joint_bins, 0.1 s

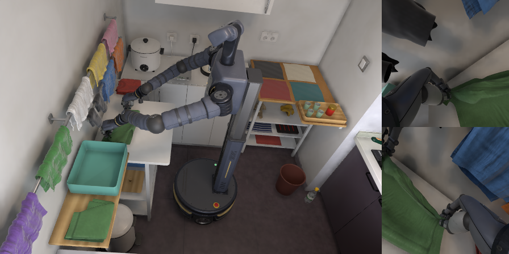R joints 44 27 -66 84 11 -58 62, 628 -114 60, 15 0 -99, 99 2 15, 1, tips 16 38 125, 22 54 126, 5 55 126, -12 47 122, -28 49 109. L joints 76 22 -113 68 32 -42 88, 694 129 73, 15 1 -99, -99 -2 -15, 0, tips 15 -38 126, 21 -52 126, 4 -53 126, -12 -47 122, -28 -49 110. Torso joints 848. Base. Camera 255 1236 1370, -4 -69 -73, -99 -5 9

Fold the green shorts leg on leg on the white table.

127 130 129 132 129 126 128 0 128 128 128 128 128 128 128 128 128 128 128 128 128 128 128 130 131 128 135 127 124 129 0 128 128 128 128 128 128 128 128 128 128 128 128 128 128 128 128 128 128 128
